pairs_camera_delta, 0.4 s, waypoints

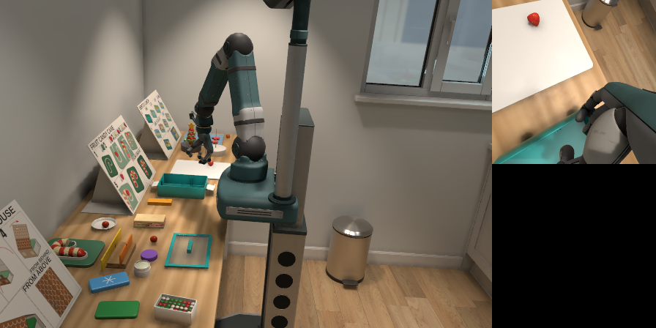R -221 -13 1806, -62 78 8, 71 50 50, 24, tips 16 19 107, 17 74 108, 6 44 75. Base. Camera 1621, 6 -93 -36

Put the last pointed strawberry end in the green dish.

position x=+35 y=-38 z=+155 rotation rx=-1.2 ry=+14.9 rz=+5.6 grip=-1 thumb thumb_x=+0 thumb_y=+0 thumb_z=+0 index index_x=+0 index_y=+0 index_z=+0 middle middle_x=+0 middle_y=+0 middle_z=+0 | base forward=+0 left=+0 turn_left=+0.0
